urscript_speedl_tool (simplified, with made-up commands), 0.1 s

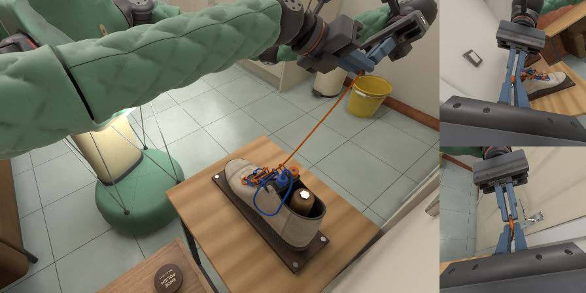R 278 254 441, 89 46 -2, 38 -75 -54, 8. L 301 251 463, -70 13 -70, -39 75 53, 8. Camera 582, -3 73 68, 100 4 0

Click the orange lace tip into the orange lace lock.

right: speedl(in_tool([-0.001, 0.000, 0.000, 0.00, 0.00, 0.00]), a=5)
right: rq_move(255)
left: speedl(in_tool([0.005, 0.001, 0.002, 0.02, 0.03, 0.01]), a=5)
left: rq_move(212)
